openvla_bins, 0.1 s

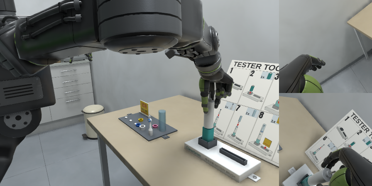R 215 40 616, 5 96 28, 65 -24 72, 38, tips 15 20 125, 23 73 126, 6 74 125, -10 41 66, -21 39 60. L -343 -192 1180, 5 96 28, -84 19 -50, 96, tips 15 12 123, 21 -106 124, 4 -106 125, -13 -107 122, -28 -104 102. Base. Camera 379, -5 -96 -28

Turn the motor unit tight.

128 128 128 128 128 128 97 128 130 128 128 125 128 128 126 128 128 128 128 128 128 128 128 128 128 128 128 128 255 128 128 128 128 128 128 128 128 128 128 128 128 128 128 128 128 128 128
